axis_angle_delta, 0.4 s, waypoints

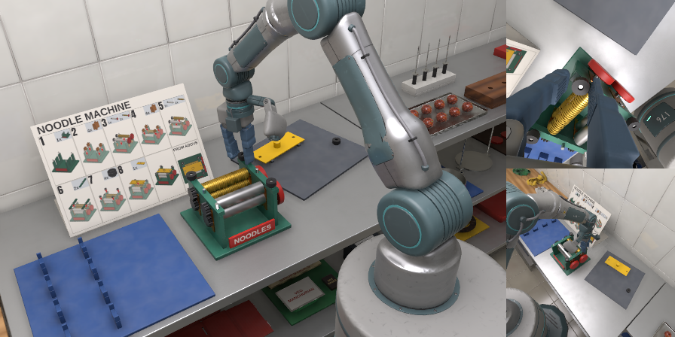R 573 -56 143, -8 -2 -100, -97 -23 9, 34. Base. Camera -326 705 928, 62 -54 -57, -68 -73 -5

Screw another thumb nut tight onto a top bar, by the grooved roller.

position: 0.7 -0.8 0.0; rotation: -0.01 0.00 1.00 42.8
base: 0.0 0.0 0.0
